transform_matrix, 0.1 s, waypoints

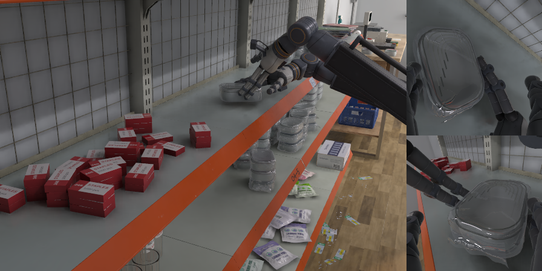R 800 80 1076, 46 87 -20, 87 -48 -10, 126, tips 0 -75 146, 12 73 147, -12 74 147. L 817 80 1112, 70 -32 -64, 13 -83 55, 126, tips 0 75 146, 12 -74 146, -12 -75 146. Camera 371 1323 1399, 41 -84 -35, -90 -44 1
right matrix: 0.183 0.871 0.457 0.800 0.125 -0.481 0.868 0.080 0.975 -0.102 -0.197 1.076; gripper: 0.126; thumb: 0.000 -0.075 0.146; index: 0.012 0.073 0.147; middle: -0.012 0.074 0.147
left matrix: 0.700 0.127 0.702 0.817 0.467 -0.826 -0.316 0.080 0.540 0.550 -0.638 1.112; gripper: 0.126; thumb: 0.000 0.075 0.146; index: 0.012 -0.074 0.146; middle: -0.012 -0.075 0.146

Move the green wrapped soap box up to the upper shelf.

right matrix: 0.182 0.879 0.441 0.804 0.128 -0.466 0.876 0.084 0.975 -0.103 -0.197 1.063; gripper: 0.117; index: 0.012 0.064 0.150; middle: -0.012 0.058 0.152
left matrix: 0.700 0.110 0.706 0.825 0.467 -0.818 -0.336 0.074 0.540 0.565 -0.624 1.099; gripper: 0.117; thumb: 0.000 0.075 0.145; index: 0.012 -0.064 0.150; middle: -0.012 -0.061 0.151
